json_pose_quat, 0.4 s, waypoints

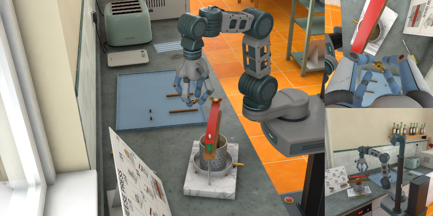R 506 178 1175, 1 0 -100, 81 -59 1, 38, tips 0 -28 156, 24 0 157, 0 29 158, -39 0 157. Base. Camera 761 1398 1927, -10 -84 -53, -99 16 -6
{"arm": {"position": [0.506, 0.178, 1.175], "rotation": [0.004, 0.892, 0.453, 0.003], "gripper": 0.038, "thumb": [0.000, -0.028, 0.156], "index": [0.024, 0.000, 0.157], "middle": [0.000, 0.029, 0.158], "ring": [-0.039, 0.000, 0.157]}, "base": [0.000, 0.000, 0.000]}

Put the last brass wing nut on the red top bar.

{"arm": {"position": [0.473, 0.313, 1.211], "rotation": [0.001, 0.830, 0.557, 0.003], "gripper": 0.023, "thumb": [0.000, -0.024, 0.155], "middle": [0.000, 0.022, 0.156]}}
